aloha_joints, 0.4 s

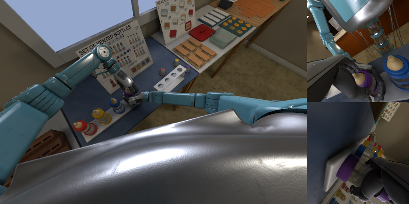R joints 34 19 -76 72 -1 13 -44, 459 63 64, 85 44 -28, -46 89 0, 19, tips 15 24 121, 20 64 123, 4 53 123. L joints 61 14 -70 63 95 -86 -92, 428 42 132, -1 -1 -100, 70 72 -1, 52, tips 20 -10 124, 21 -78 125, 3 -75 125. Torso joints 413. Base. Camera 95 -15 647, 41 -10 -91, -25 -97 0
[1.073, 0.238, -1.220, 1.094, 1.661, -1.501, -1.610, 0.54, 0.020, -0.010, 0.124, 0.021, -0.078, 0.125, 0.003, -0.075, 0.125, 0.592, 0.331, -1.331, 1.257, -0.021, 0.226, -0.769, 0.20, 0.015, 0.024, 0.121, 0.020, 0.064, 0.123, 0.004, 0.053, 0.123, 0.413, 0.000, 0.000, 0.000]

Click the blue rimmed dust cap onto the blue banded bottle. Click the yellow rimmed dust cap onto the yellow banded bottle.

[1.085, 0.323, -1.175, 1.258, 1.669, -1.486, -1.426, 0.65, 0.016, -0.007, 0.124, 0.021, -0.085, 0.126, 0.003, -0.085, 0.125, 0.567, 0.374, -1.323, 1.333, -0.026, 0.199, -0.777, 0.79, 0.015, 0.000, 0.124, 0.021, 0.095, 0.126, 0.004, 0.088, 0.125, 0.413, 0.000, 0.000, 0.000]
